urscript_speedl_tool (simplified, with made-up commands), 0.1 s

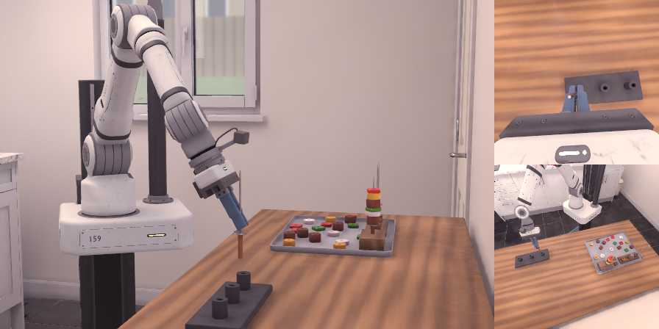R -13 282 1357, 47 87 -12, -25 1 -97, 3. Base. Camera 432, 0 12 99, 100 0 0

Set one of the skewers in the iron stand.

speedl(in_tool([-0.028, 0.001, 0.074, 0.00, 0.00, 0.00]), a=5)
rq_move(255)
set_base([0.000, 0.000, 0.00])
